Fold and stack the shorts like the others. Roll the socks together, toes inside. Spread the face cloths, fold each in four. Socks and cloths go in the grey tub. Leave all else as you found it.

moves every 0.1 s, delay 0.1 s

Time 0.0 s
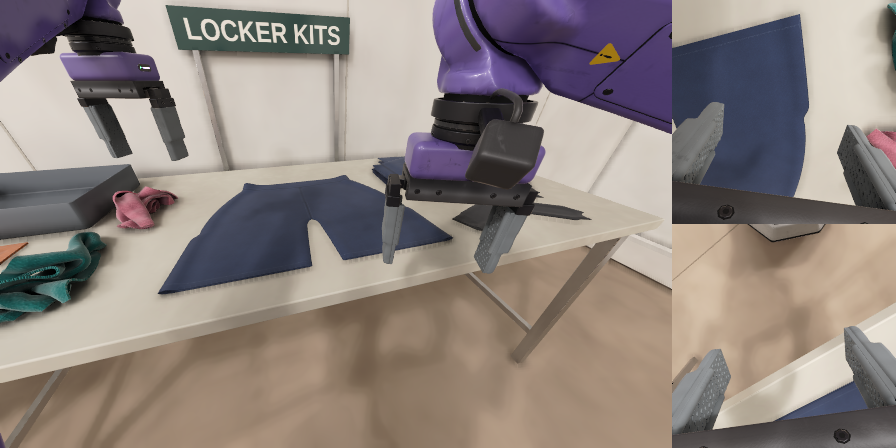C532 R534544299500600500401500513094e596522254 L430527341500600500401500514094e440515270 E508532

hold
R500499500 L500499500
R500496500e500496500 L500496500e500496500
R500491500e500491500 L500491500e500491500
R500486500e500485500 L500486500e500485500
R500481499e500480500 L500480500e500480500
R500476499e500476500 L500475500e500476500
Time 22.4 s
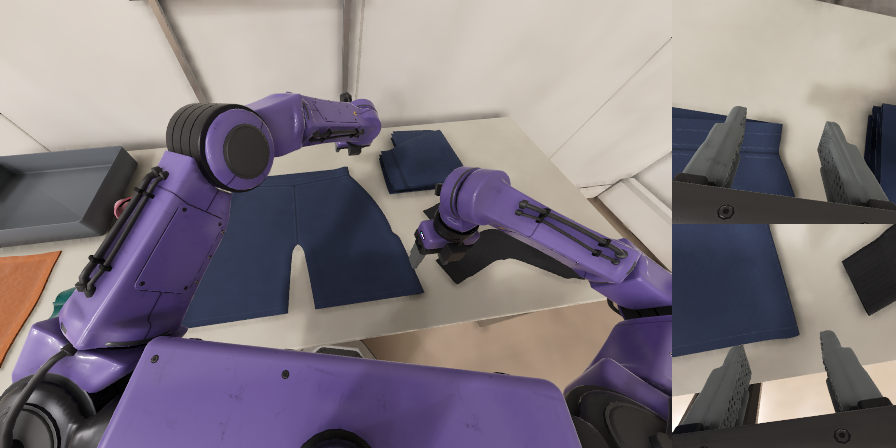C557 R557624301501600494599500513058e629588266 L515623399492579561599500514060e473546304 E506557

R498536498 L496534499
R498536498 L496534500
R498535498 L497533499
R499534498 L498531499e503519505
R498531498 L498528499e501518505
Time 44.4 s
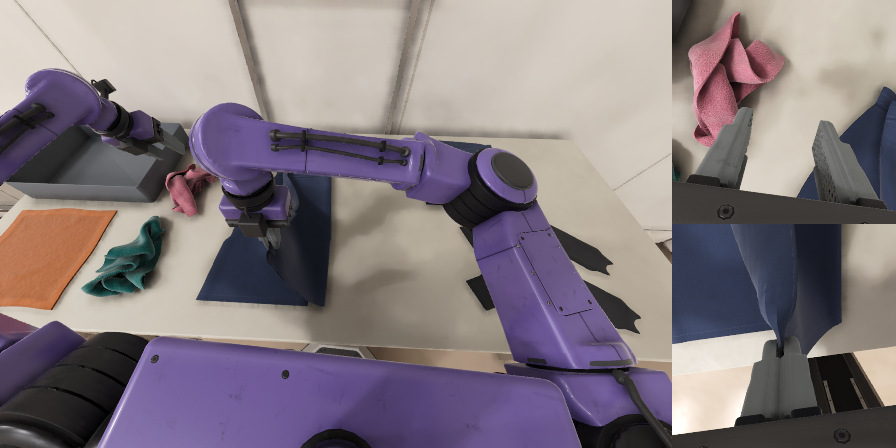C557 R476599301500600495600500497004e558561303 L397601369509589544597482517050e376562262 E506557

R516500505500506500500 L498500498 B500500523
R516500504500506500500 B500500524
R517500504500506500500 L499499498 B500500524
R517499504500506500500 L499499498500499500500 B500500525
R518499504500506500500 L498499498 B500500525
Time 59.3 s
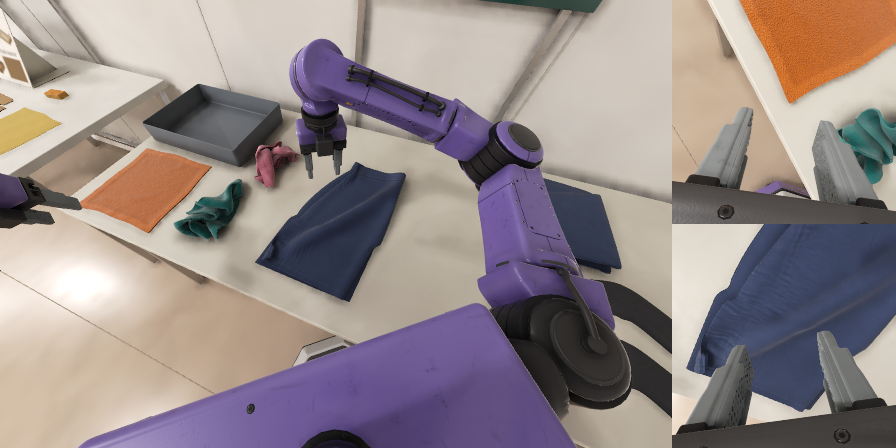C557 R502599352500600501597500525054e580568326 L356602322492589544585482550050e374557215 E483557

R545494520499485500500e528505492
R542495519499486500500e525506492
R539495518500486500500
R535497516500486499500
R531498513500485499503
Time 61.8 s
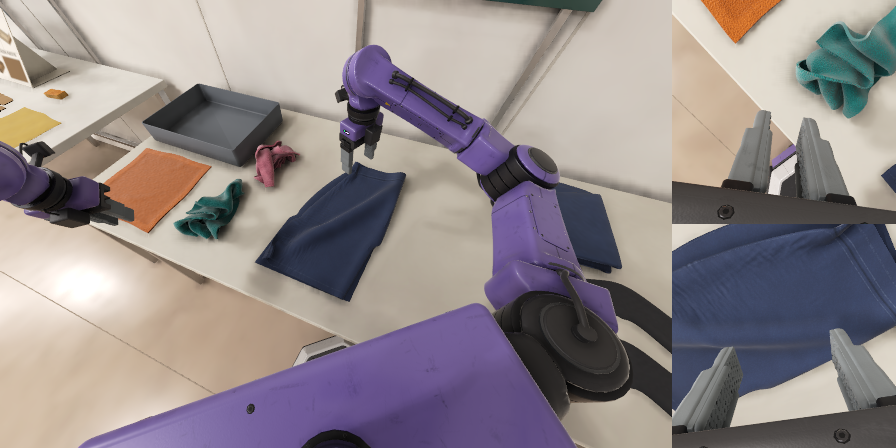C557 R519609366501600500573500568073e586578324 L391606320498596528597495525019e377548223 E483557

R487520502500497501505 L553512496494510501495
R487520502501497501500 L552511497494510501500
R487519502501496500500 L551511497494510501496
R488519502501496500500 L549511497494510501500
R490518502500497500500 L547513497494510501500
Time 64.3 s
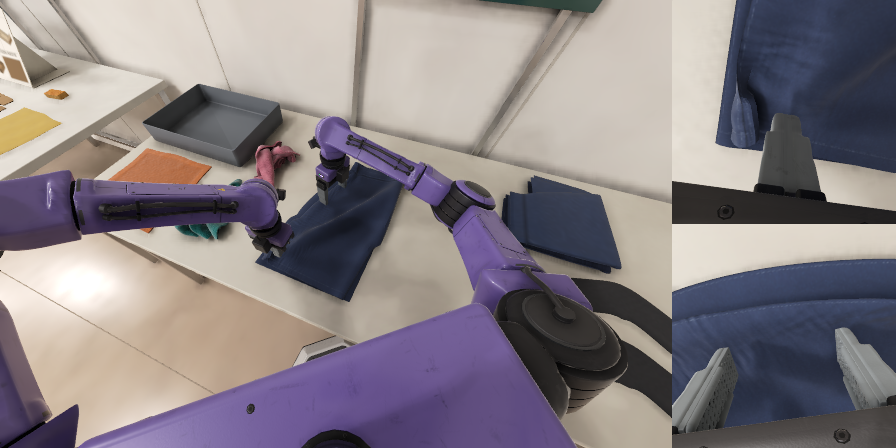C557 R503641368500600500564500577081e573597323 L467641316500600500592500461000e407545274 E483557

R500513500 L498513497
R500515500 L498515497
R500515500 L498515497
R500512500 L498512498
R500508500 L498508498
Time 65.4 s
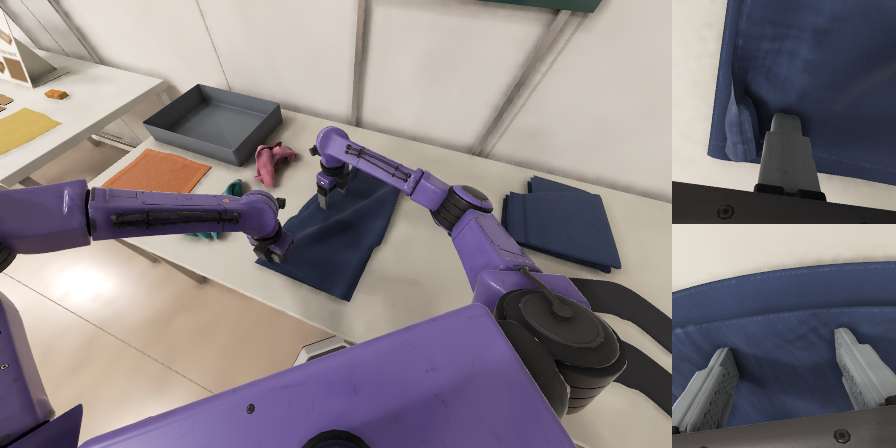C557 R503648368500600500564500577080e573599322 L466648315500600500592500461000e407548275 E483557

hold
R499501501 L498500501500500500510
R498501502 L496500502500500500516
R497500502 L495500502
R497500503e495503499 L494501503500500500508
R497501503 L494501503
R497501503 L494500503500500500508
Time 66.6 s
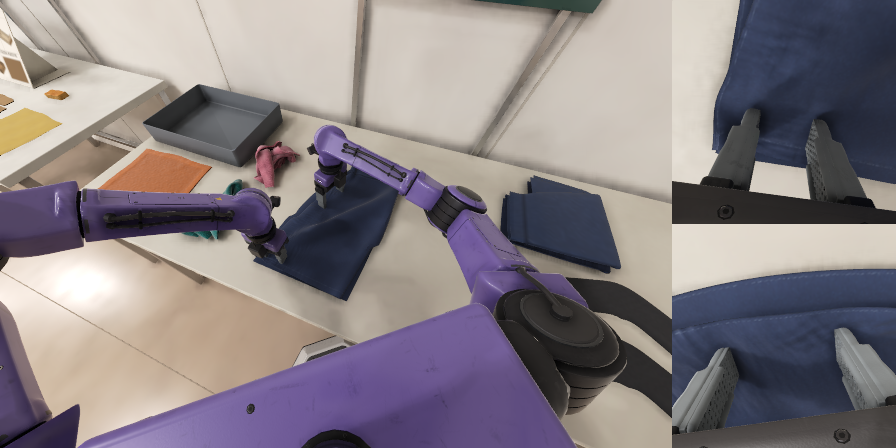C557 R501648370500600500564500577080e570600322 L463648317500600501592500461048e405549274 E483557

R497500503 L494500502499500500509
R497501503 L494500503
R497501503 L494500503500500500508
R497501503 L494500503
R497500503 L494500502
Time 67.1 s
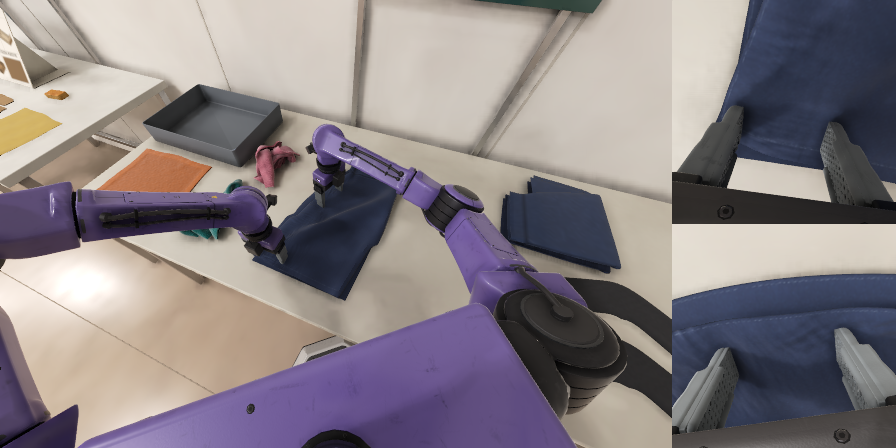C557 R500648371500600500564500577080e568599322 L460648318500600500592500462064e404549273 E483557

R497500502
hold
hold
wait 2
R500495500 L499495501
R500489501 L499488501
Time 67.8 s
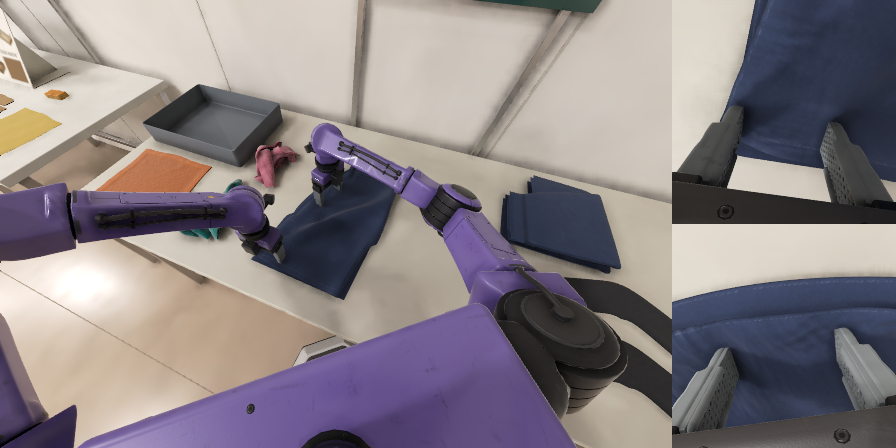C557 R499648371500600500564500577080e567599322 L459647318500600500592500461064e403549272 E483557

R500482501 L498480501e497492494
R500478501500500500497 L498475500e496490492
R501476501500501500500 L498473501500499500500e496489491
R501476502500503500492 L497473501500498500497e497489491
R503478504500507500500 L495474503499497500500
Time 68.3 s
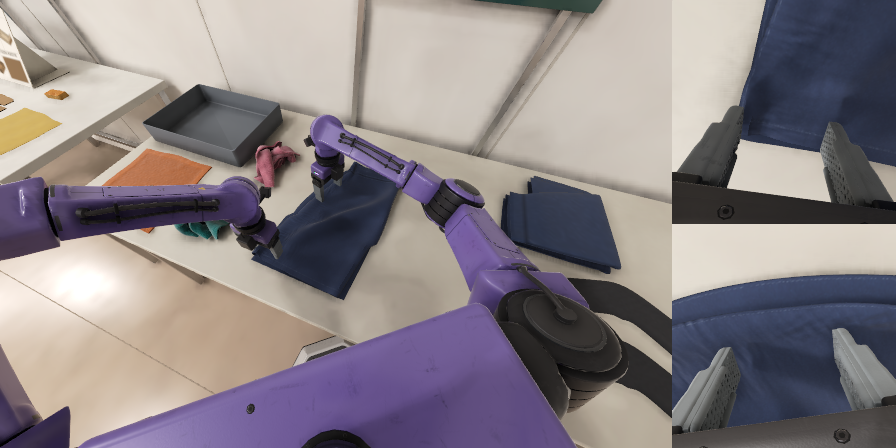C557 R500640372500600500564500577072e568595324 L458639318500600501592500462064e402545269 E483557

R505480506500510500494 L493475505499495500500
R509480508500512500500 L490474507500494500500
R512480510500514500493e504488503 L488474509500494500500
R515479512500514500500e505490502 L484473512500494500500
R517479514500514500494 L482473514500494500496
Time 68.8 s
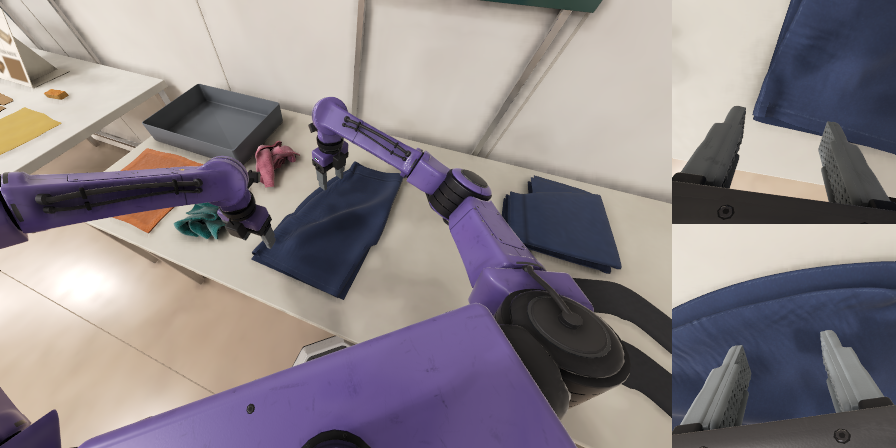C557 R503631375500600500575500566059e569590325 L455628321500600500595500469061e400540265 E483557

R519480516500514500500 L480473516500493501500
R520481517500514500493 L479474517500493501500
R521481518500514500500 L478474518500493501500
R522482518500514500494 L477475518500493500497
R522482518500514500500 L477476518500494500500
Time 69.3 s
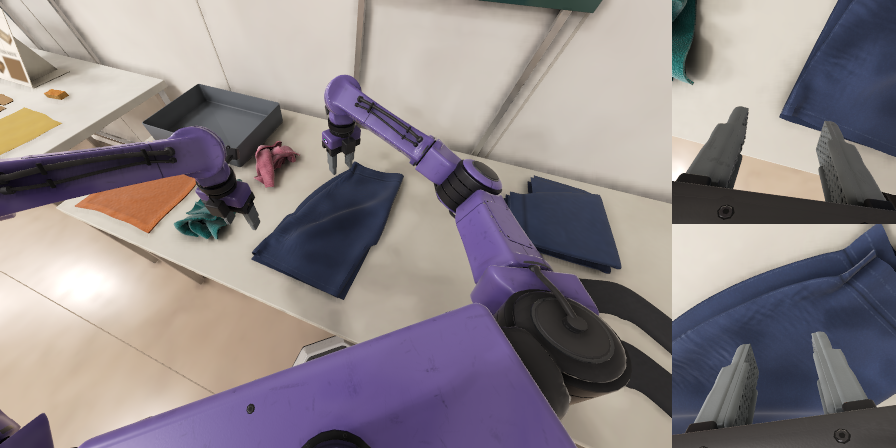C557 R511623381500600500587500550040e572584326 L446617328500600500598500478054e399537262 E483557

R522484518500514500493e503490501 L477477518500494500500
R522485517500514500500e502492501 L478479518500494500500
R521486517500514500494 L480481517500493500497
R519488515500514500500 L481483515500493500500
R516490514500514500493 L483485513500493500500
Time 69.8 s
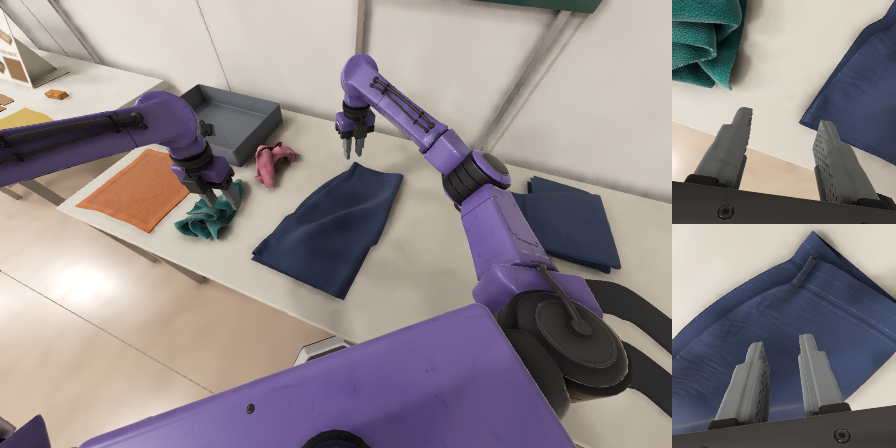C557 R520617389500600500595500531027e573580326 L437608335500600500599500487051e400536261 E483557

R513492511500514500500 L486488511500494500500
R511494509500514499500 L489491509500494500500
R507496505 L493494506
R504498502500505500500
L499499501500499501500
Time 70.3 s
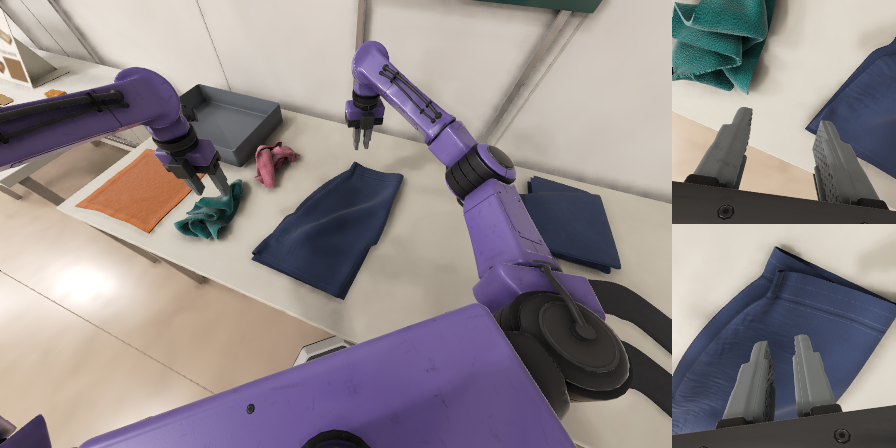C557 R524614393500600500599500514020e573577327 L432604339501600500600499495051e401535262 E483557

R500500500
hold
L500500500500500500500
R500501500501497500503
R502503501501492500500
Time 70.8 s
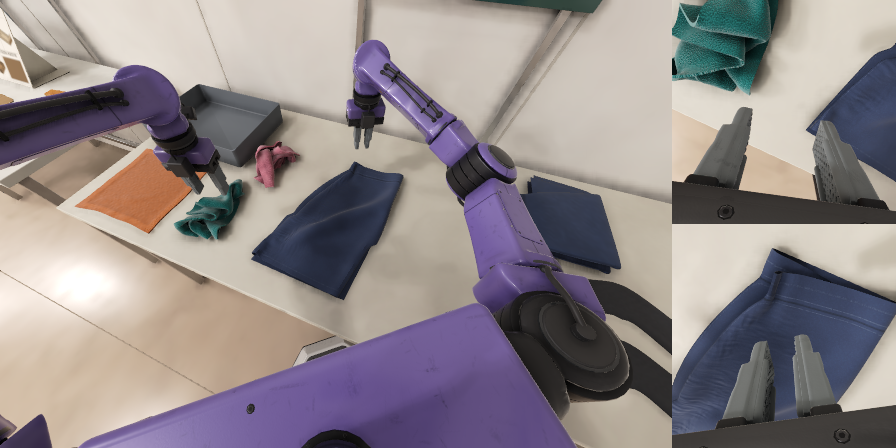C557 R524614393500600500599500513021e573578327 L432604339500600500600500496051e401535262 E483557

R504506501500488500500
R506508502500485500500
R507510503500484499505e500509499
R507512503500483499500
R507513503500483500503
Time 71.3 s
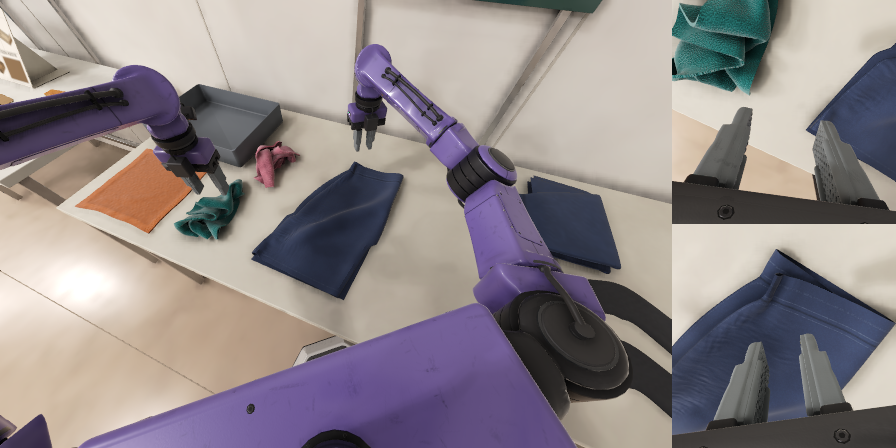C557 R527618394500600500594500533028e573580326 L432604339500600500600500496051e401535262 E483557

R508514503500483500500
R510515504500483500503
R510516504500484500500
R510516504500484500500
R510516504500484500500
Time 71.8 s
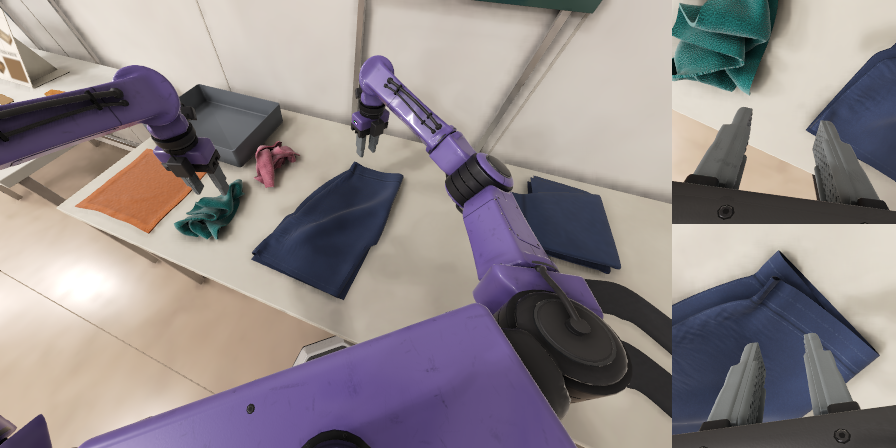C557 R530623395500600500585500553034e575584326 L432604339500600500600500496051e401535262 E483557

R510516505500483500505e502510497
R510516505500483500500e501511497
R510516504500483500503
R509515504501484500500
R509515503501484500503
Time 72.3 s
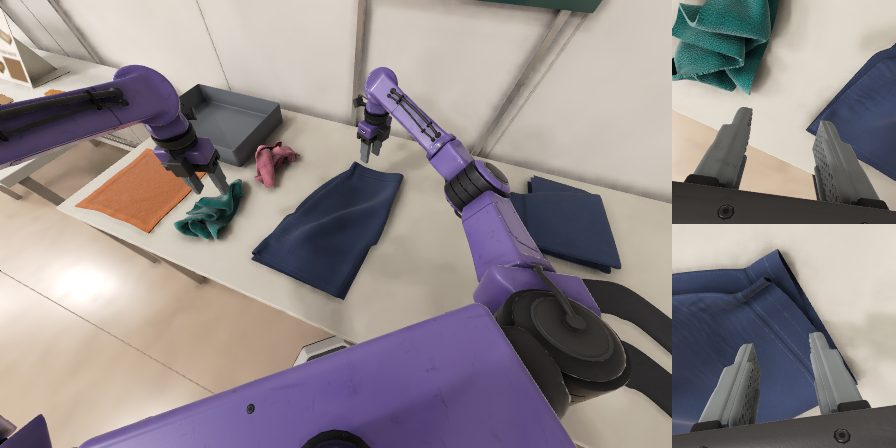C557 R534630397500600500570500572042e575587325 L432604339500600500600500496051e401535262 E483557

R508513503500484500500
R507512503500484500500
R506510503500483500500
R505508502500485500505
R504505502500487500500e498505499
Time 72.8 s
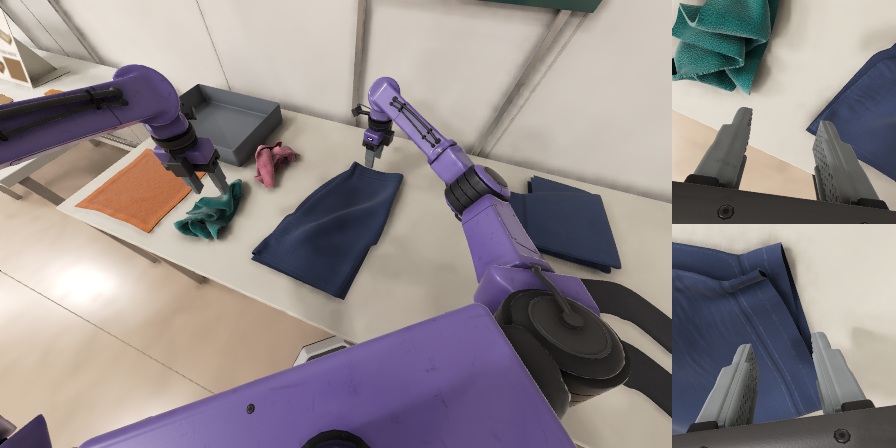C557 R537635398500600500551500586050e576589324 L432604339500600500600500496051e401535262 E483557

R499501502501488500500e489516497
R499501501501490500500e479530494
R502503499e479531494
hold
hold
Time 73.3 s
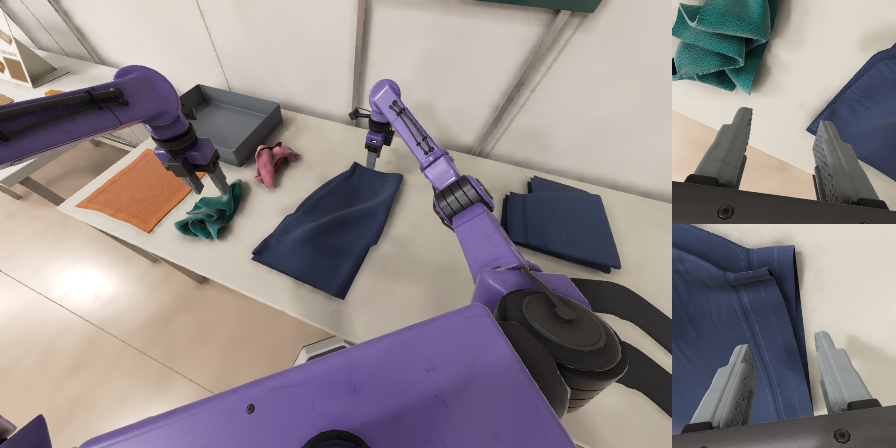C557 R537636399500600501538499592050e571598323 L432604339500600500600500496051e401535262 E483557

hold
hold
hold
R499500500500521500500e508490504
R499500501500542500500e514481505
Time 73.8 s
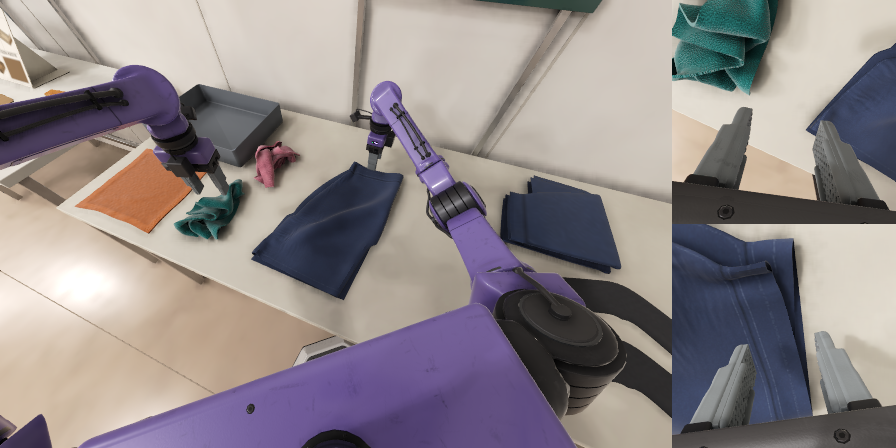C557 R538636399500600501542499591050e571598323 L432604339500600500600500496051e401535262 E483557

R501500501500560500500e520472506
R501500500500566501500e520470505
R502500499500568501500
R501500499500568501500
R501500500500568501500e504492501
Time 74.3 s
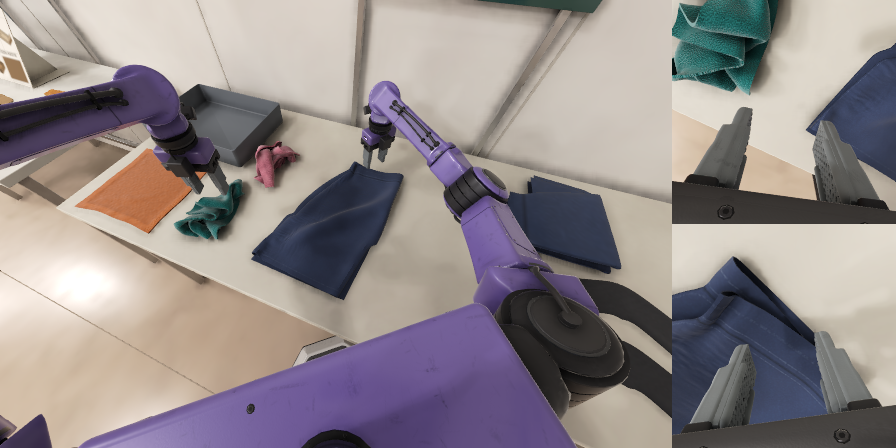C557 R538637399501600501597499524050e577588325 L432604339500600500600500496051e401535262 E483557

R500500500500568501500
R500500500500568501500e501498500
R500500500500568501500
R500500500500568500500
R500500500500568500500e500496501
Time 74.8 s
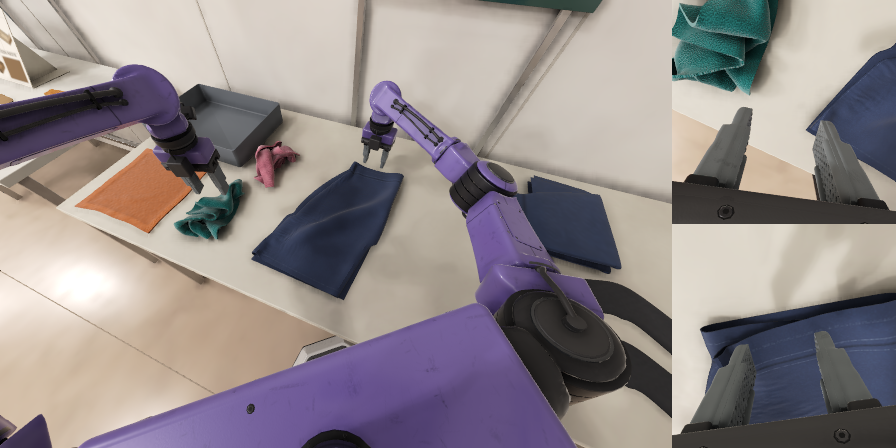C557 R538637399500600501581500441050e578586325 L432604339500600500600500496051e401535262 E483557

R500499500500567500500
R500499499500567501500
R500499499500567501500e502496501
R500500500500564501500
R500500500500546500500
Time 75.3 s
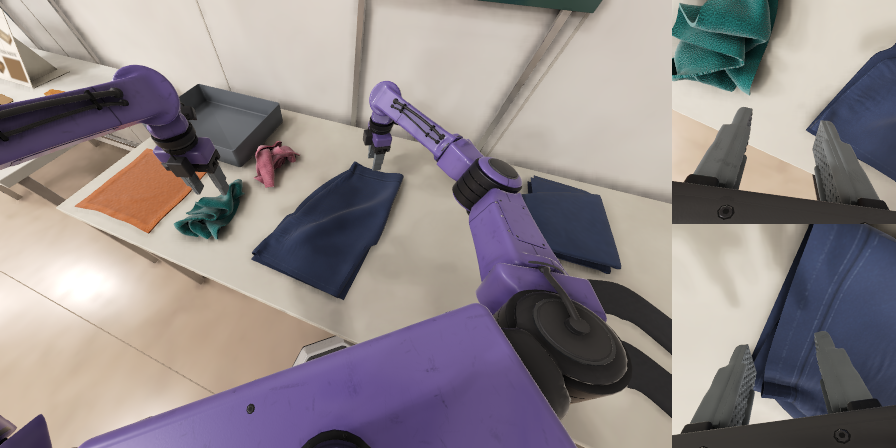C557 R538636399500600501498501400050e579584325 L432604339500600500600500496051e401535262 E483557

R500500500500526500500
hold
hold
hold
hold
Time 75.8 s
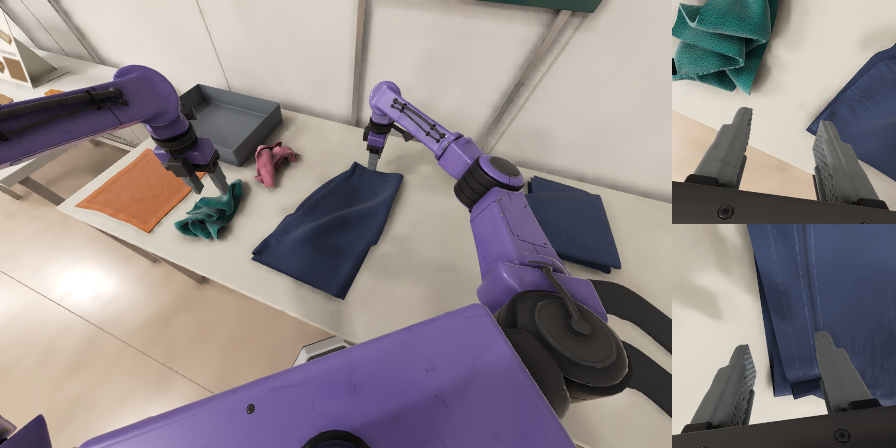C557 R538637399500600501466501406050e579583325 L432604339500600500600500496051e401535262 E483557

R500503500499499500500
R500507500
R500512499498500500500
R500515499498500501503
R500517499498500501500
R501518499498500501500
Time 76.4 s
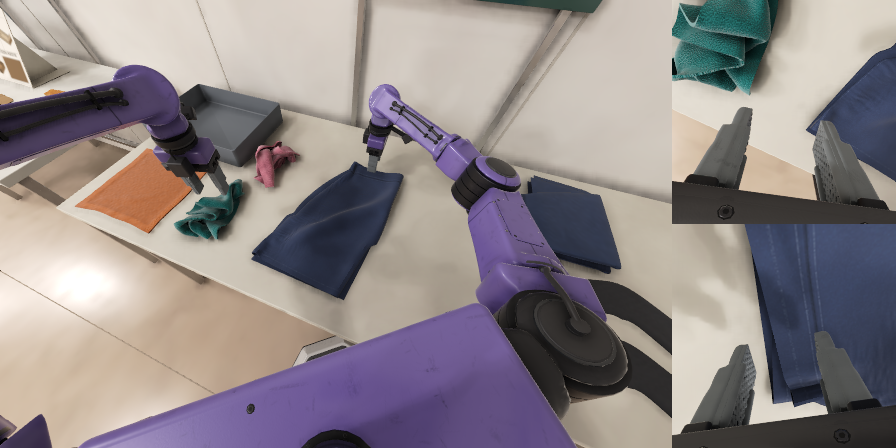C557 R538640399500600499467498406053e577584325 L432604339500600500600500496051e401535262 E483557

R500518499
R501516499498500500500
R500514499e493508500
R500511500498500501500
hold
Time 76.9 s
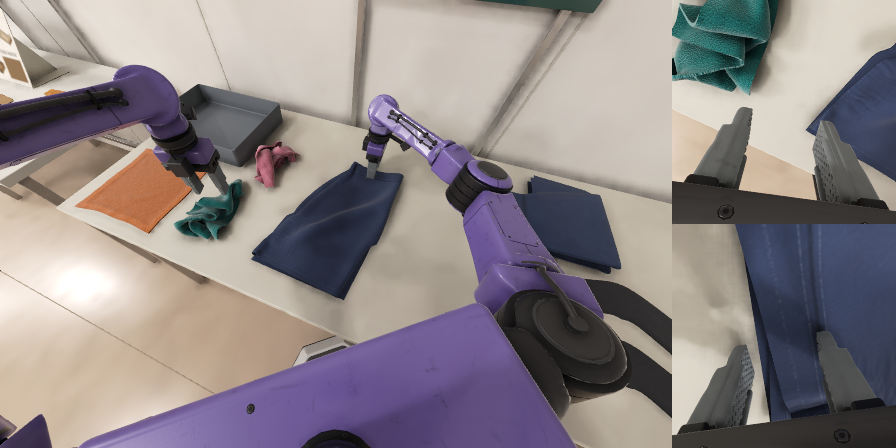C557 R538647398499600496467496406053e575587325 L432604339500600500600500496051e401535262 E483557

hold
hold
hold
R499502498500500500496
R499501496500500500491
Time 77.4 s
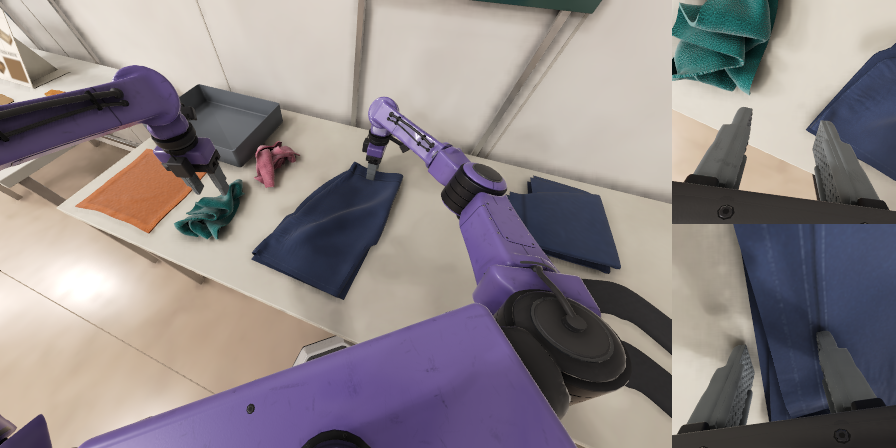C557 R538648398498600495467494406044e574587325 L432604339500600500600500496051e401535262 E483557

R499502495
R499502494501500499493
R498502494
R498502494501500499496
R498502495500500500500
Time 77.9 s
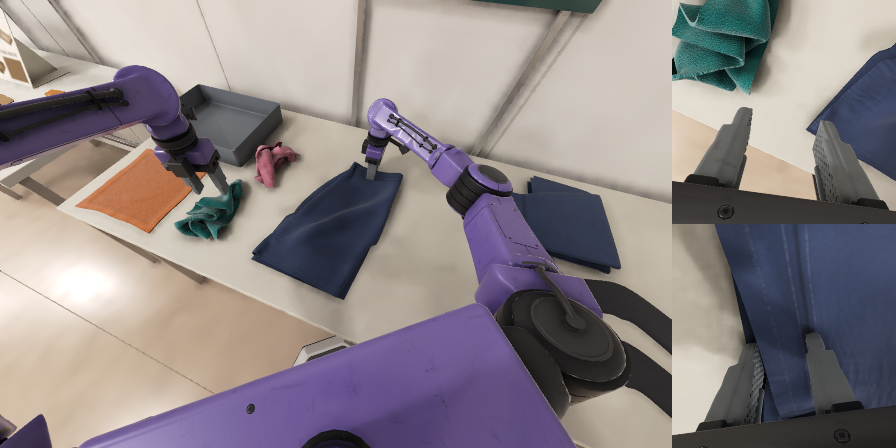C557 R537648396499600496467496406033e577588325 L432604339500600500600500496051e401535262 E483557

R499502495500500500494
R499502495
R499502495500500500495
R499502496
R499503496500500500494
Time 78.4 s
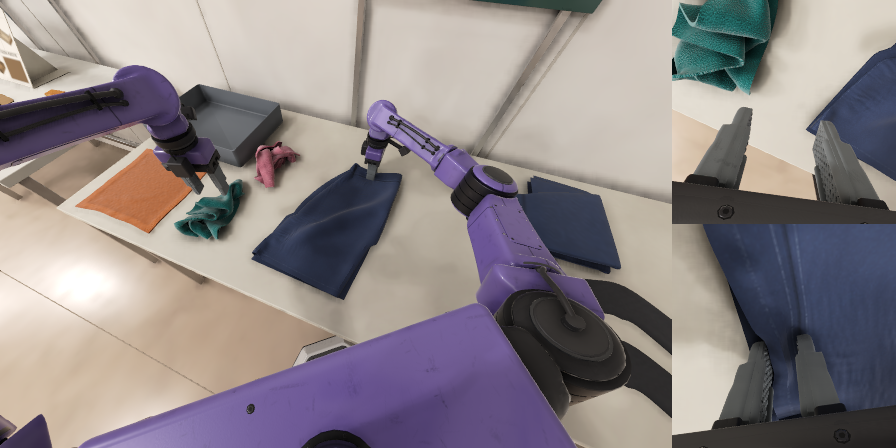C557 R537648395499600496467496406023e579588324 L432604339500600500600500496051e401535262 E483557

hold
R499503497500500500494
hold
R499503498500500500495
hold
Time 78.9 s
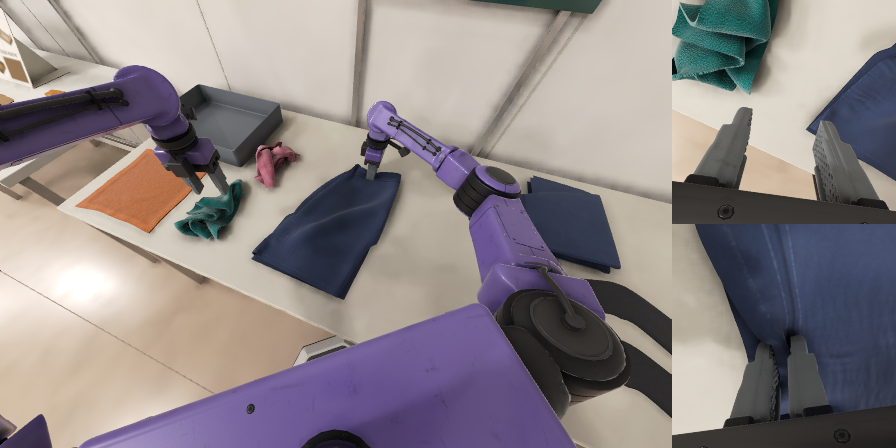C557 R536648394499600496467496406012e580588324 L432604339500600500600500496051e401535262 E483557

hold
hold
R500503499500500500495
hold
hold
R500503499
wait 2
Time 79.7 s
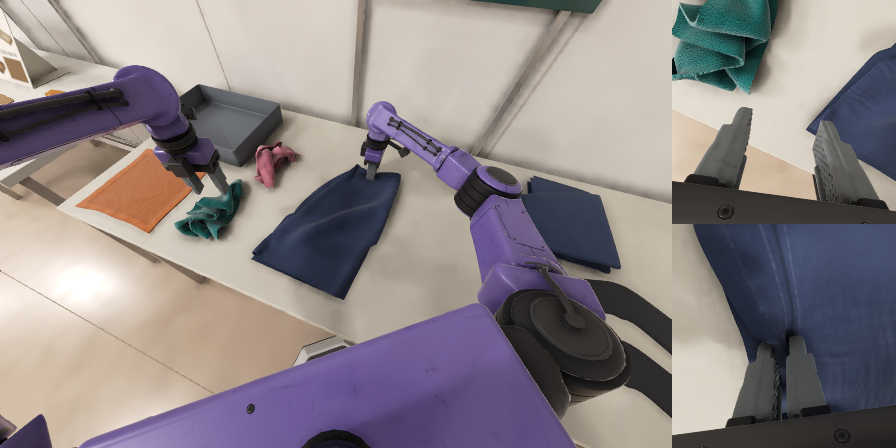C557 R536648394499600497467497406012e581588324 L432604339500600500600500496051e401535262 E483557

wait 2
R499496498
R499488497501500499500
R498478495
R497470493501501499500e509491499
R496465491501501499500e509490499
R495462490
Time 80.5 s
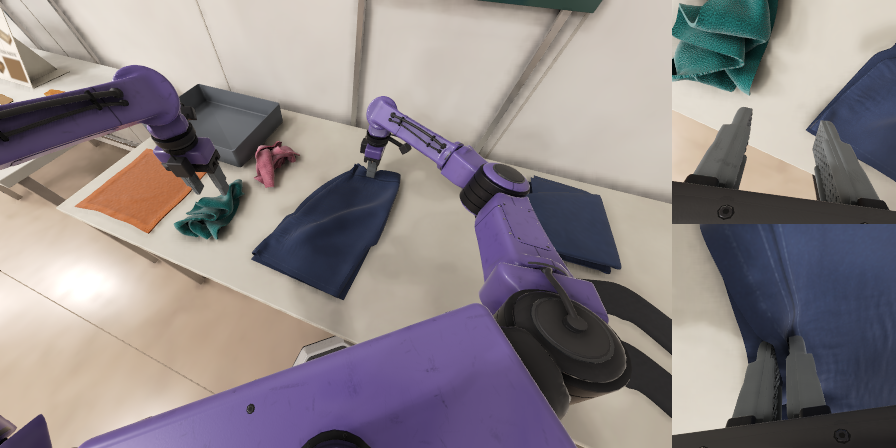C557 R535641392500600498467498406011e584585323 L432604339500600500600500496051e401535262 E483557

R495462490501501500500
R495463489501500500500
R495464487502501499500
R494464485e508487498
R493463482502501499500
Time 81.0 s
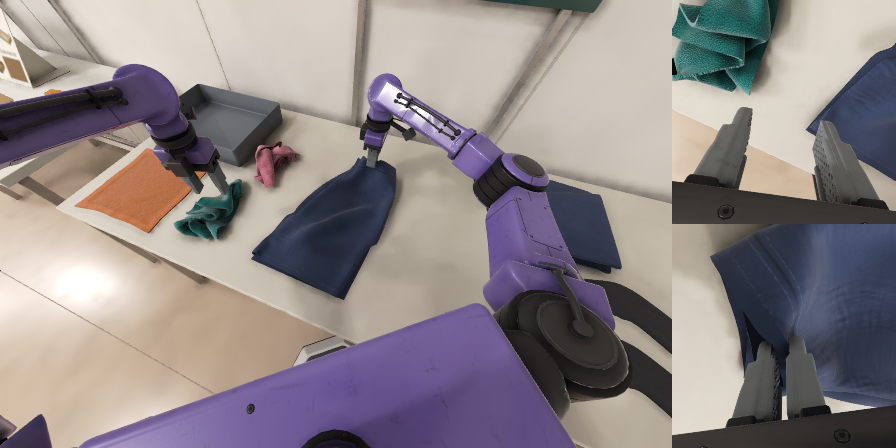C557 R533625387500600501465501406011e588578323 L432604339500600500600500496051e401535262 E483557

R492463480502500499500
R490463477502500499500
R490464475502500499500
R489466474502501499500
R489468473502501499500e506484497
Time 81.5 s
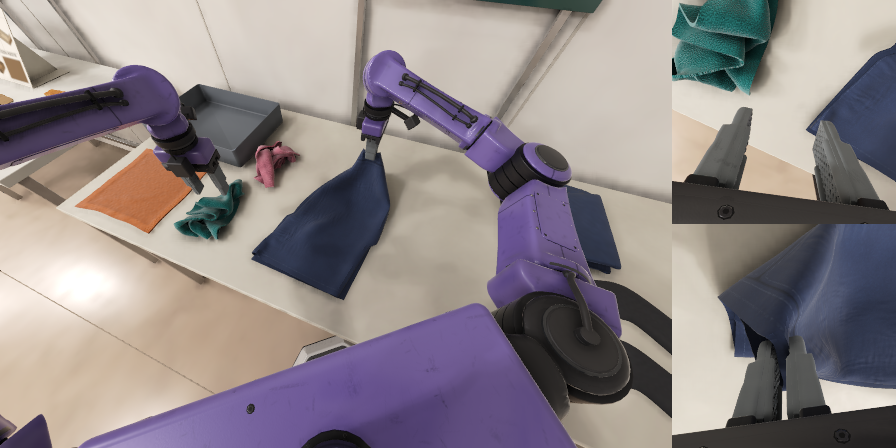C557 R530610378501600505465505406011e591571322 L432604339500600500600500496051e401535262 E483557

R489473473502501499500e504487498
R489477472502500499500 Le498503500
R488481471502500498500
R487485470502500499500
R486487467502501499500
